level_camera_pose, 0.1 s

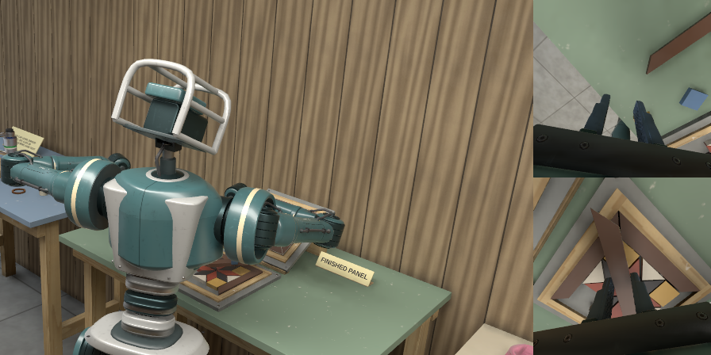R -36 856 1736, 0 100 0, 27 0 -96, 26. L -413 826 1846, 0 100 0, 100 0 4, 36. Base. Camera 923, 2 32 95, 100 -8 0
R491714684500600500527500404026 L397707712500600500600500504036 B500500500

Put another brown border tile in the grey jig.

R478714689499600500552500415023
